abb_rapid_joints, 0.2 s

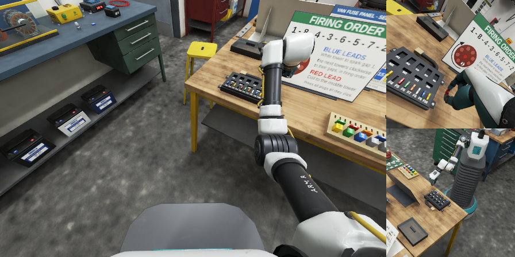R joints 54 10 76 -11 -91 24, 648 -366 120, 3 -2 -100, 83 -56 3, 5, tips 15 33 125, 16 62 125, 6 45 63, -10 43 56, -22 42 51. Torso joints 301. Base. Camera 103 -5 530, 59 -1 -81, -1 -100 0
MoveAbsJ [54.3,9.7,75.6,-11.4,-91.1,24.2], vmax, fine, tool0;
g_MoveTo 5.2;
Set_thumb [15.4,33.1,124.6];
Set_index [15.8,62.0,125.4];
Set_middle [6.2,44.7,62.9];
Set_ring [-10.4,43.3,55.5];
Set_little [-22.0,41.9,50.7];
Set_torso [300.8];
Set_base [0.0,0.0,0.0];

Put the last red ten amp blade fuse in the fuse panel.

MoveAbsJ [57.1,2.9,68.8,-17.6,-87.2,26.8], vmax, fine, tool0;
g_MoveTo 0.0;
Set_thumb [17.0,46.1,120.5];
Set_index [17.6,49.1,121.5];
Set_middle [6.2,44.7,62.8];
Set_ring [-10.6,43.7,55.3];
Set_little [-21.3,41.1,50.9];
